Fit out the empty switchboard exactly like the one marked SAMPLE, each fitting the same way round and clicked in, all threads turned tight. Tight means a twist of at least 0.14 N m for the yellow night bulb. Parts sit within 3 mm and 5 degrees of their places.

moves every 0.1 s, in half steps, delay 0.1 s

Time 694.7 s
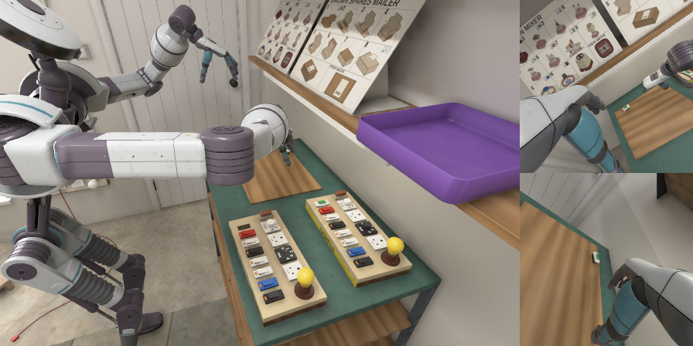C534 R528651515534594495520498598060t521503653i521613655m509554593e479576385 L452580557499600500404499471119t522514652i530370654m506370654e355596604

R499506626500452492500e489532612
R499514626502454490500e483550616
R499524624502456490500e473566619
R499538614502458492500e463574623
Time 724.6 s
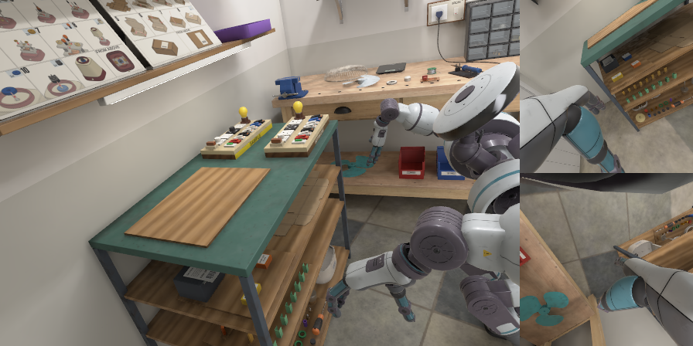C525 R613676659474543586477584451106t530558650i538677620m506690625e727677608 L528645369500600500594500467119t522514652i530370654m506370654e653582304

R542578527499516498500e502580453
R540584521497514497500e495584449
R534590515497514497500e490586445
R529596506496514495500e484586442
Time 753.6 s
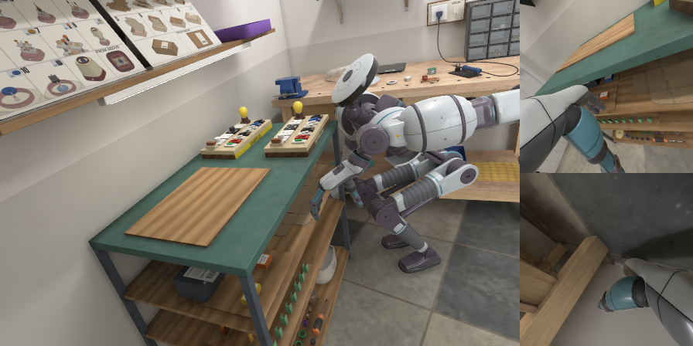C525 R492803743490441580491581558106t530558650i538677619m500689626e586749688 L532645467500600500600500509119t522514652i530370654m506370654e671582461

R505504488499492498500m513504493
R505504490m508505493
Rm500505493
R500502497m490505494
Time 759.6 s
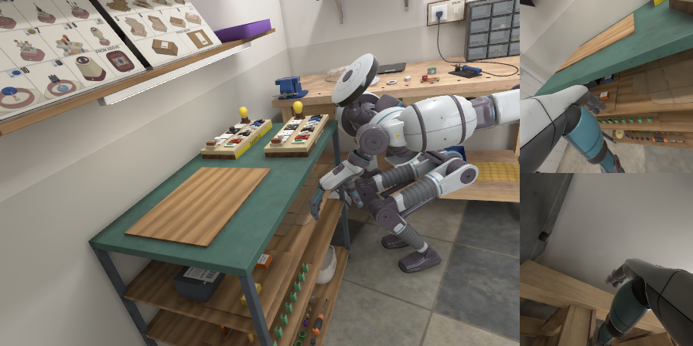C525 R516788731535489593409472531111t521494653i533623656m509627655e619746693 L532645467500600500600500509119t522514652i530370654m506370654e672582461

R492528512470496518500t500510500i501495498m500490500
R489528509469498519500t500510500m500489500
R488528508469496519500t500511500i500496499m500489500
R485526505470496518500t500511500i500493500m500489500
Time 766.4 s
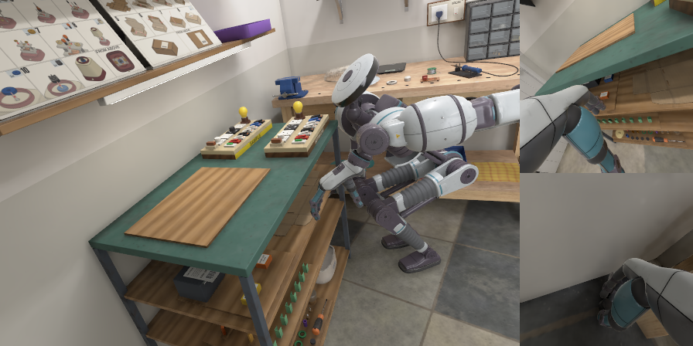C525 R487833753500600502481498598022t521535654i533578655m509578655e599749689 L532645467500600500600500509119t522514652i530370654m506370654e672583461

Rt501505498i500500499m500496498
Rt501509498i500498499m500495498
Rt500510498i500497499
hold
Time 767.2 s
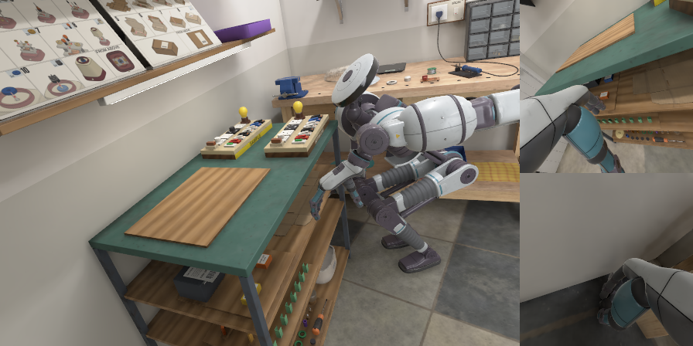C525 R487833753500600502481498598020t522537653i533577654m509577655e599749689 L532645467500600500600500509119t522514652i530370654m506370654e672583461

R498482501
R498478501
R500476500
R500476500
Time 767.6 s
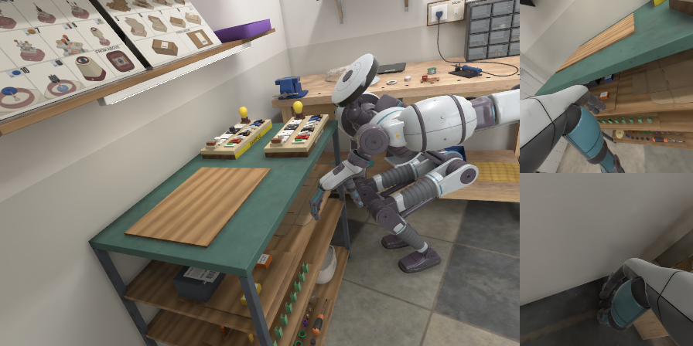C525 R487829753500600502481498598020t522537653i533577654m509577655e600749689 L532645467500600500600500509119t522514652i530370654m506370654e672583461

R498478501
R498480501
R500484500t499509498
R500490500
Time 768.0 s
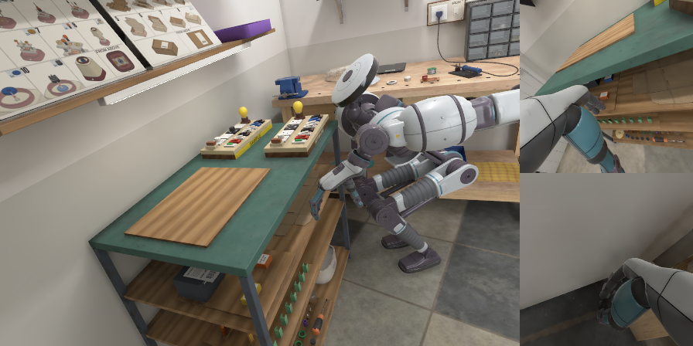C525 R487825753500600502481497598020t522537653i533577654m509577655e601749689 L532645467500600500600500509119t522514652i530370654m506370654e672583461

hold
R499498498
hold
hold
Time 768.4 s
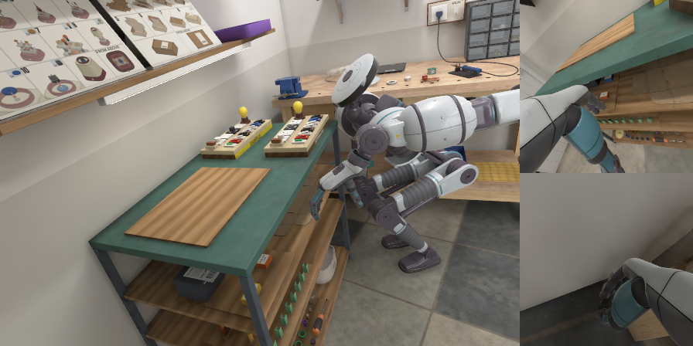C525 R487823753500600502481498598020t521537653i533577654m509577655e601749690 L532645467500600500600500509119t522514652i530370654m506370654e672583461

hold
R503490485493496501500
R505478466486492502500
R507472459481488503500
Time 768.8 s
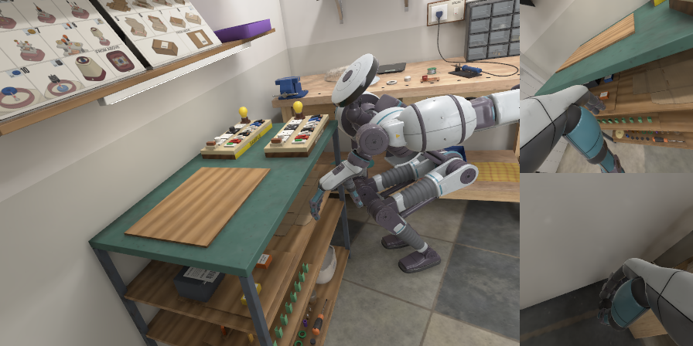C525 R487823752499600500480499598020t521537653i533577654m509577655e602749689 L531645467500600500600500509119t522514652i530370654m506370654e672583461

R507472459480488504500t498509498
R506470458480488504500e531496508
R507470457480488504500e531494508
R509468455480488504500e529494506
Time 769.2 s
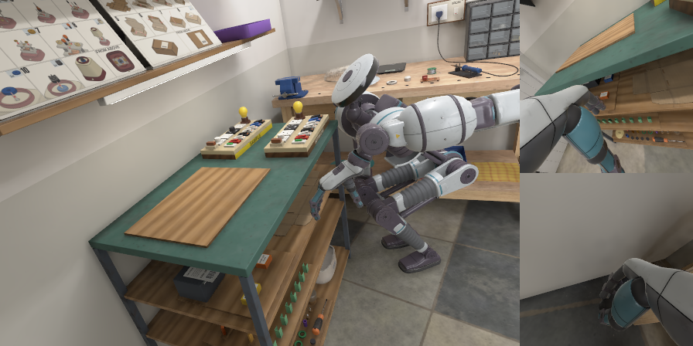C525 R488816741497599485470513595020t520537653i533577654m509577655e609749690 L532645467500600500600500509119t522514652i530370654m506370654e672583461

R510466457480490504500e528496505
R510464457480490504500
R512464455480488504500
R513462454480488504500
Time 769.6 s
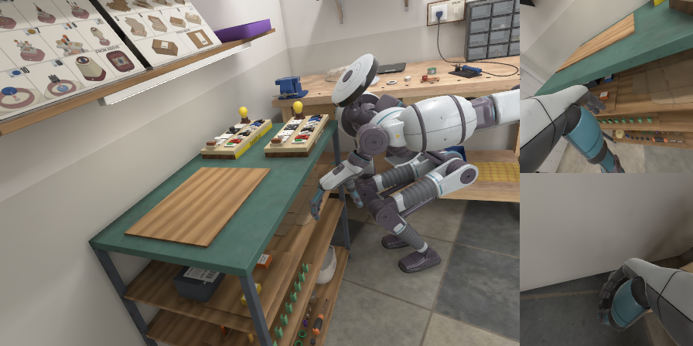C525 R490808730495596472462525589020t520537653i533577654m509577655e615748691 L532645467500600500600500509119t522514652i530370654m506370654e671583461

R513458454480488504500
R513458454479488503500
R513460457481488503500
R509474474489492502500
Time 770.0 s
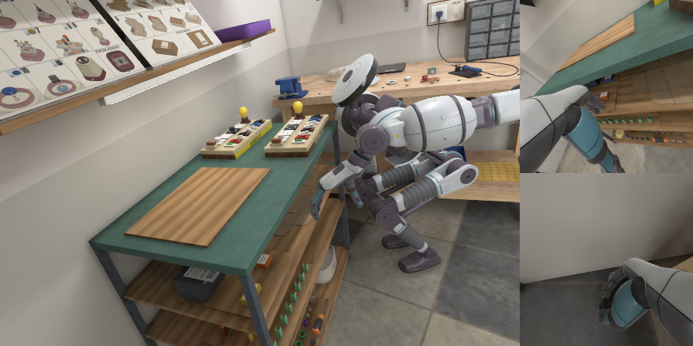C525 R493799720496591458454535581020t520537653i533577654m509577655e620747691 L532645467500600500600500509119t522514652i530370654m506370654e671583461

R505492490494498500500
hold
R500500500497500500500
hold
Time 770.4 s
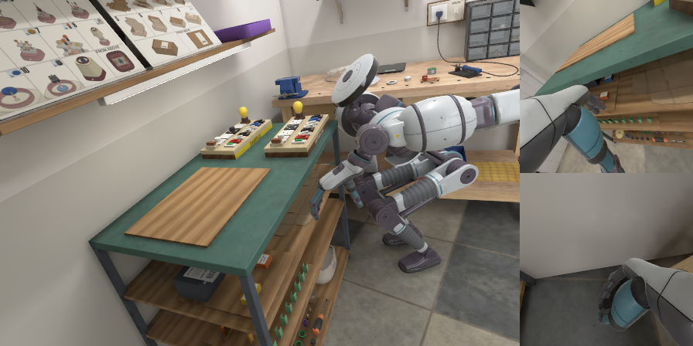C525 R494797717496589455452538579020t520537653i533577654m509577655e622747691 L531645467500600500600500509119t522514652i530370654m506370654e672583461

hold
hold
B497503500
B491507500
R500498500 B484513500
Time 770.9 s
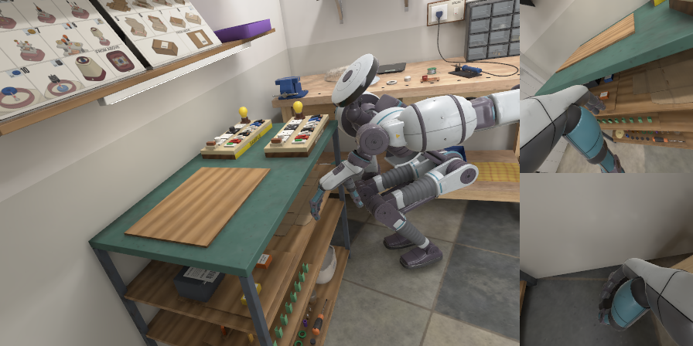C525 R495797717497589454452538579020t520537653i533577654m509577655e622747691 L532645467500600499600500509119t522514652i530370654m506370654e672583461

B477519499
B471523499
B466527499
B463531500
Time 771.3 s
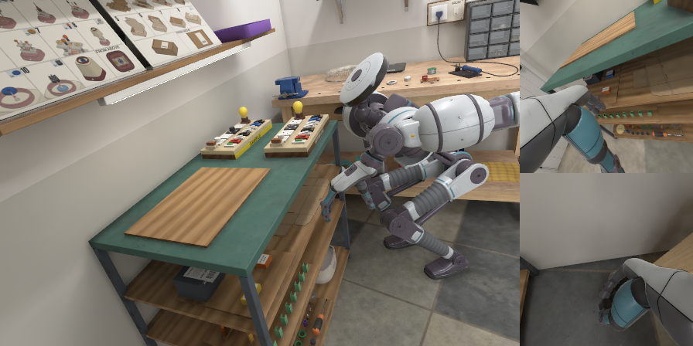C525 R503797712497589454452539579020t520537653i533577654m509577655e632747685 L540645462500600499600500509119t522514652i530370654m506370654e681583455

B459534499
B457535499
B455536499
B455537499
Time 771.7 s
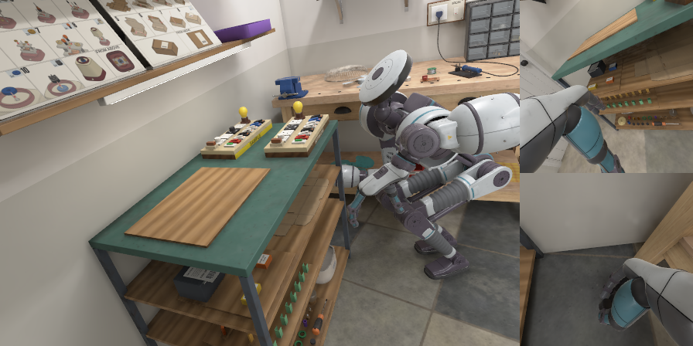C525 R524797699496589454452538579020t520537653i533577654m509577655e651747673 L560645450500600500600500509119t522514652i530370654m506370654e700583443

B455536499
B457535499
B460533499
B463530499
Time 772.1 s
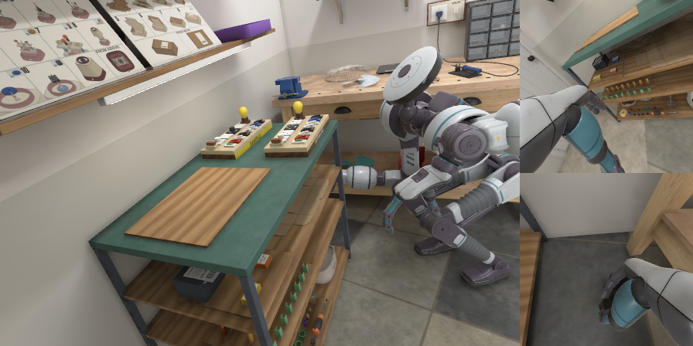C525 R545797687496589455452538579020t520537653i533577654m509577655e672747660 L581645437500600500600500509119t522514652i530370654m506370654e721583429

B467526500
B473522500
B479518499
B485513499
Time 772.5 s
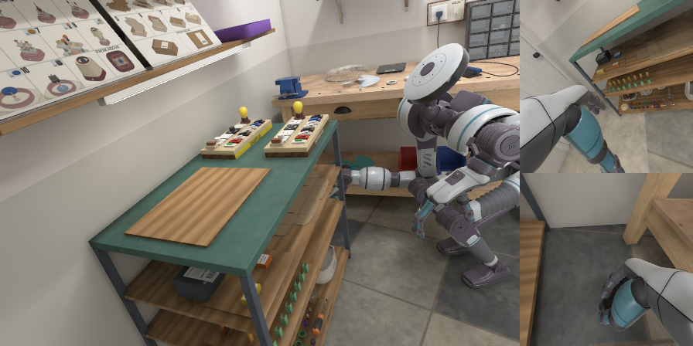C525 R559797678496589455452538579020t520537653i533577654m509577655e688747650 L595645428500600500600500508119t522514652i530370654m506370654e736583420

B491507500
hold
hold
hold
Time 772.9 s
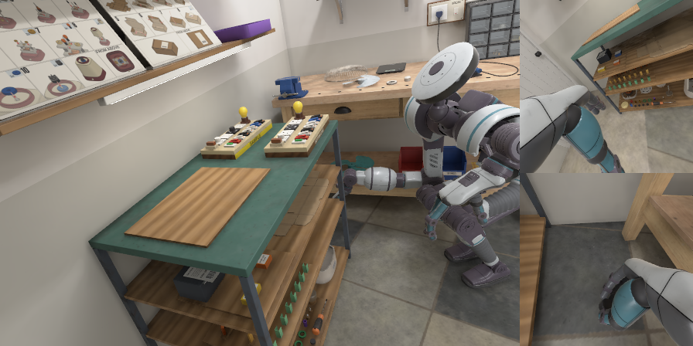C525 R566797674496589455452538579020t520537653i533577654m509577655e693747647 L601645424500600500600500508119t522514652i530370654m506370654e741583416

hold
hold
hold
hold
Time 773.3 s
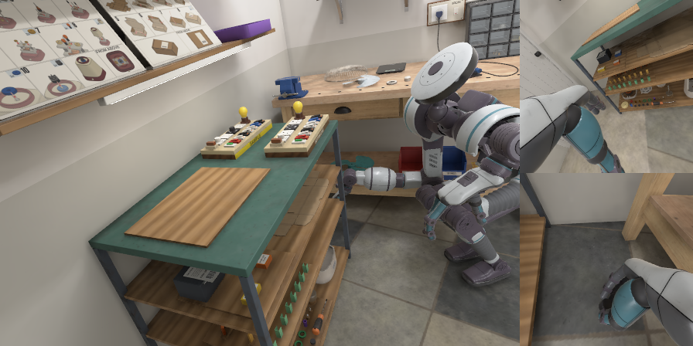C525 R566797674496589454452538579020t520537653i533577654m509577655e693747647 L601645424500600500600500508119t522514652i530370654m506370654e741583417

hold
B500502499
B501505498
B501508496
B501511495
B502513493
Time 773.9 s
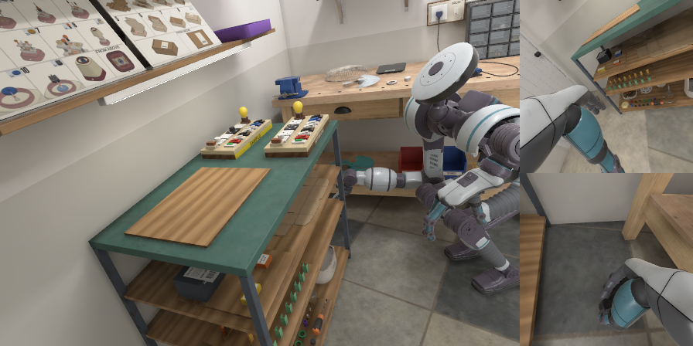C525 R566797673496589454453538579020t520537653i533577654m509577655e693747645 L600645423500600499600500508119t522514652i530370654m506370654e740583415

B502516492
B502519490
B503522489
B503524488
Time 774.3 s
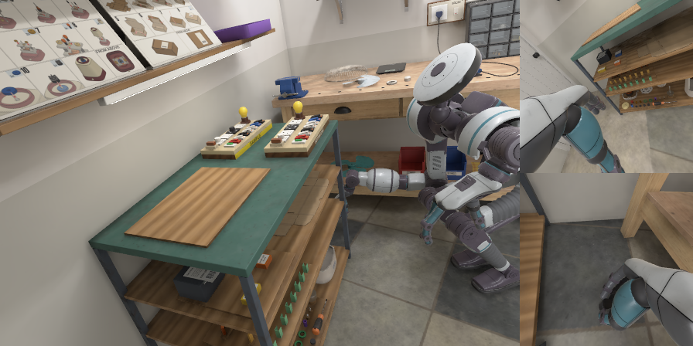C525 R568797671495589455454538580020t520537653i533577654m509577655e695747639 L597645420500600499600500506119t522514652i530370654m506370654e736583407

B503526487
B504528486
B504530485
B504532484
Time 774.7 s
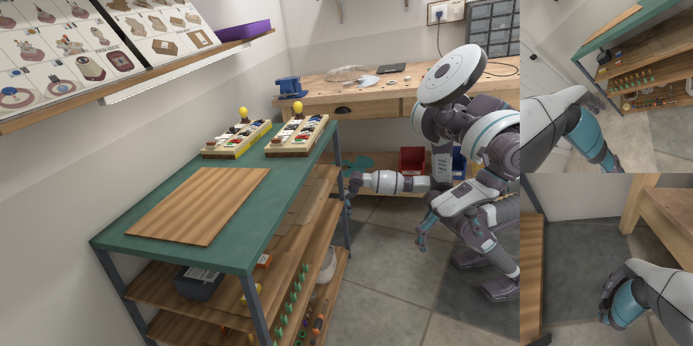C525 R573797665493589455458538582020t520537653i533577654m509577655e698747629 L591645413500600499600500501119t522514652i530370654m506370654e730583396

B504534483
B505535483
B505536482
B505538481
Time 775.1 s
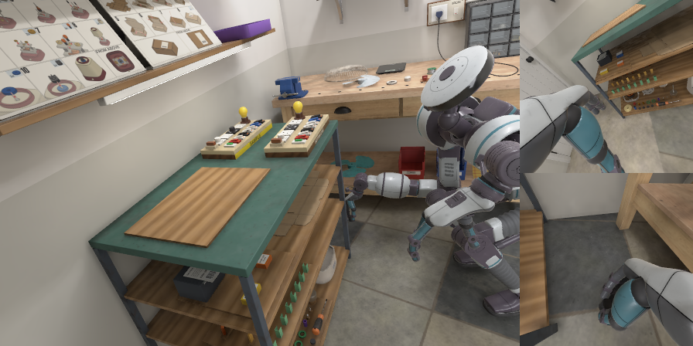C525 R578797657491589455462538584020t520537653i533577654m509577655e701747615 L583645405500600499600500497119t522514652i530370654m506370654e721583381

B505539481
B505539481
B505539480
B505540480
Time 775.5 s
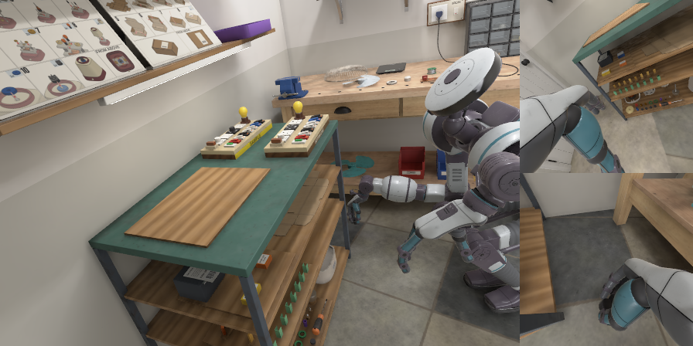C525 R583797648488589456467538586020t520537653i533577654m509577655e703747600 L574645396500600500600500491119t522514652i530370654m506370654e710583364

B506541480
B506540480
B505540480
B505539480
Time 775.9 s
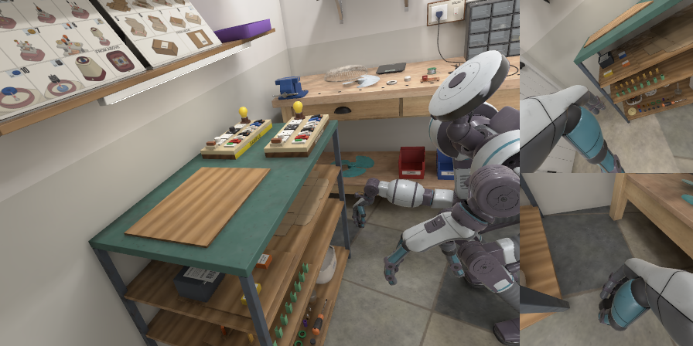C525 R587797639485589457472538588020t520537653i533577654m509577655e705747583 L563645388500600500599500485119t522514652i530370654m506370654e697583348

B505538481
B505538481
B505537482
B505535482
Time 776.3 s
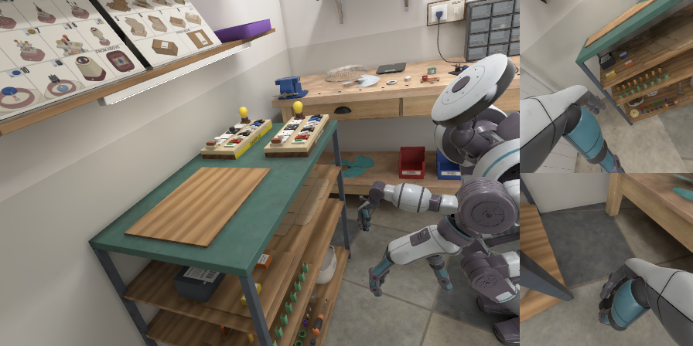C525 R591797630483589458477538590020t520537653i533577654m509577655e705747567 L553645380500600499598500479119t522514652i530370654m506370654e684583332

B504533483
B504532484
B504530485
B504528486
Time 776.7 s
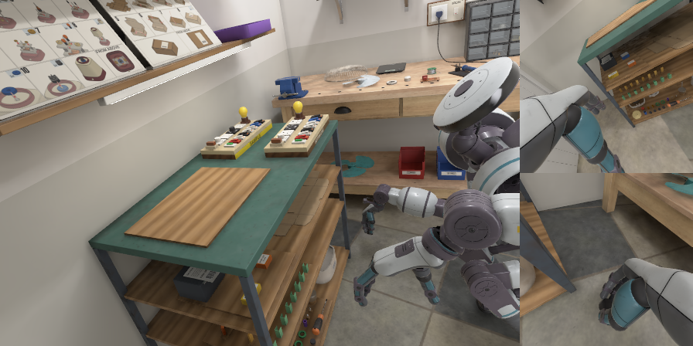C525 R595797621481589459482538591020t520537653i533577654m509577655e705747553 L543645374500600500597500474119t522514652i530370654m506370654e672583320

B503526487
B503524489
B502521490
B502518491
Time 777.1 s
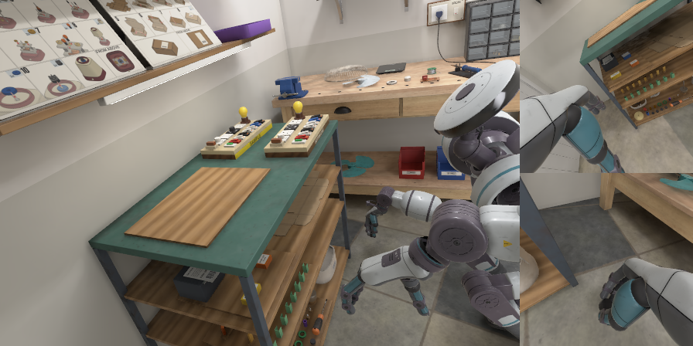C525 R597797615479589459485538591020t520537653i533577654m509577655e704747542 L535645370500600500595500470119t522514652i530370654m506370654e662583310

B502516492
B502513493
B501511495
B501508496
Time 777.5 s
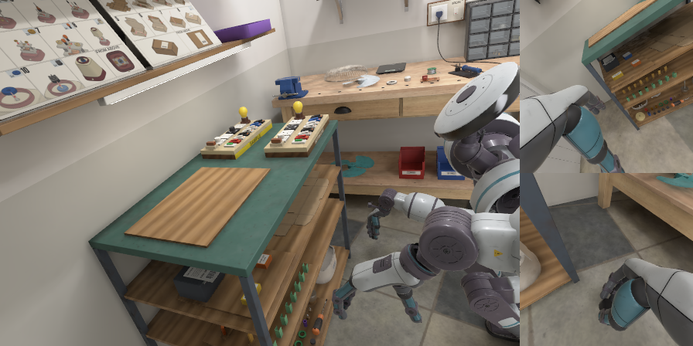C525 R598797611478589460487538592020t520537653i533577654m509577655e704747535 L531645367500600500595500468119t522514652i530370654m506370654e656583305

B501505498
hold
hold
hold
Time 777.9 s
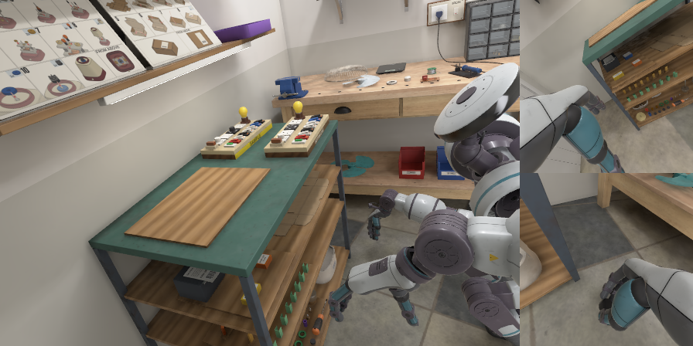C525 R598797609478589460488538592020t520537653i533577654m509577655e703747533 L529645366500600500595500467119t522514652i530370654m506370654e654583303

R500498500 L500498500
R500494500 L500496500
R500488500e500492500 L500488500e500490500
R500482500e500484500 L500480500e502484499
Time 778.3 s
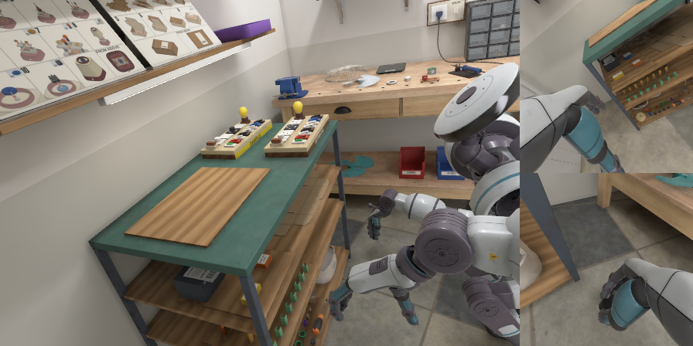C525 R598796609478589460488538592020t520537653i533577654m509577655e703747533 L529644366500600500595500467119t522514652i530370654m506370654e654583303

R500474500e500480500 L502474499e500478497
R500468500e500476500 L502470499e500474497
R500462500e500470500 L500462500e499470496
R500454500e498466501 L500452500e500466494
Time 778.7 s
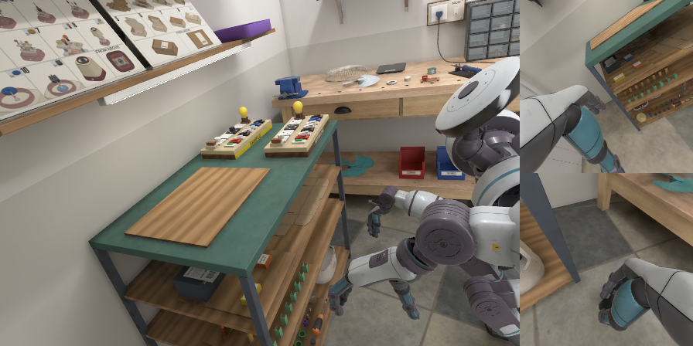C525 R598791609478589460488538592020t520537653i533577654m509577655e703743533 L529639366500600500595500467119t522514652i530370654m506370654e654578302

R498448501e500464503 L500446500e500464494
R498448501e500462503 L502448499e500464494
R500456500e500462500 L502456499e499464493
R500456500e499460498 L500458500e499462493
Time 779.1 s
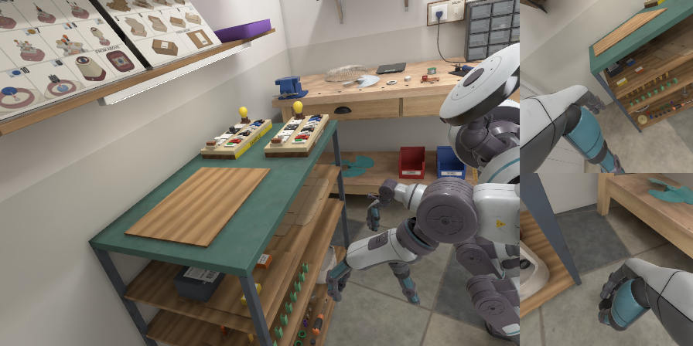C525 R598780609478589460488538592020t520537653i533577654m509577655e703735534 L530628366500600500595500467119t522514652i530370654m506370654e654571301

R497458500e499458498 L500458500501500502500e499462493
R497458500e499456498 L501458502e499460493
R500458500501500502500e500456497 L501458502e498458491
R501456502e500456497 L500456500e496458493
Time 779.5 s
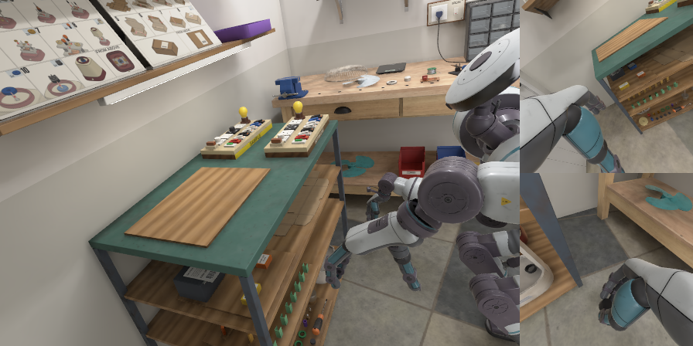C525 R597771609478589460488538592020t520537653i533577654m509577655e703726534 L530619366499600500595501467119t522514652i530370654m506370654e654562300

R500456500e499456498 L499454498e496458493
R497458500e497456500 L500456500e496460493
R500460500e497456500 L500460500e496460493
R500458500e499456498 L500460500e496460493
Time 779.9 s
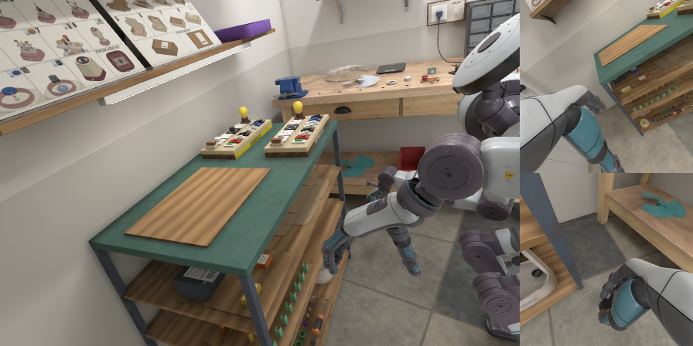C525 R597763609477589461488538592020t520537653i533577654m509577655e703717533 L530610366499600500595501467119t522514652i530370654m506370654e653553298

R500458500t500509498m500494498e499456498 L500458500e496460493
R497458500e496456498 L500460500e496462493
R500460500e497456497 L500460500e496462493
R500458500e499456498 L500458500e498460494
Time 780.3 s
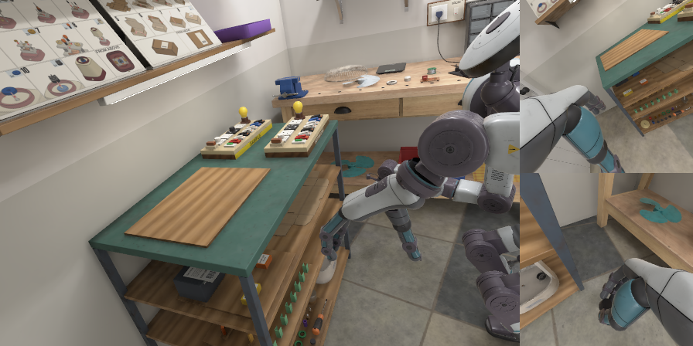C525 R597753609477589460488538592020t520537653i533577654m509577655e702707533 L530600366499600500595501467119t522514652i530370654m506370654e652545296

R500458500e499458498 L500458500e498462494
R499458498e497458500 L500460500e496464493
R499460498e499458498 L500460500e496464493
R500462500e497458497 L500460500e498464494
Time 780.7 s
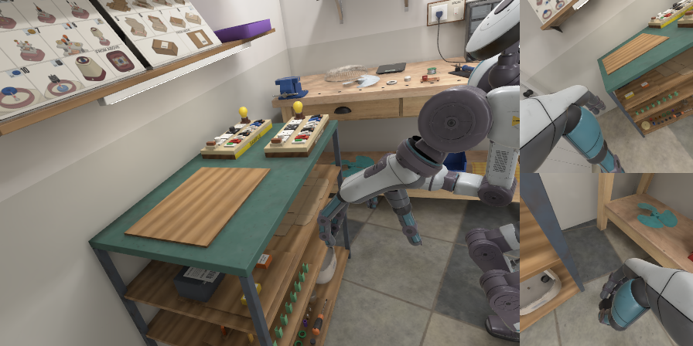C525 R597745609477589461488538592020t520537653i533577654m509577655e702698532 L530593366499600500595501467119t522514652i530370654m506370654e651537295

R500460500e499458498 L500458500e496464495
R500458500e499458498 L498458501e496464495
R500456500e497458500 L498458501e496464495
R500460500e499460498 L500460500e496466495
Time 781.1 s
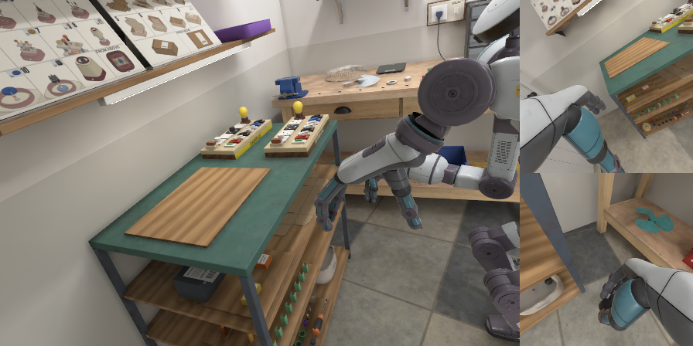C525 R597735609477589461488538592020t520537653i533577654m509577655e702689532 L530583366499600500595501467119t522514652i530370654m506370654e650529294

R500460500e497460500 L500458500e496466495
R500462500e497460500 L500460500e496466495
R500460500e497460500 L500460500e496466495
R500458500e497460500 L498460501e496466495
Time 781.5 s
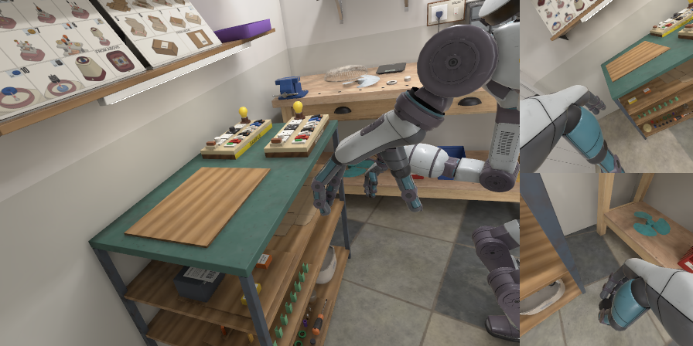C525 R597727609477589461488538592020t520537653i533577654m509577655e701680532 L530575366499600500595501467119t522514652i530370654m506370654e649521293

R500456500e497460500 L497456500e496466495
R500458500e496460498 L499458498e497466497
R500458500e496460498 L500458500e497466497
R500456500e497460500 L500456500e497466497
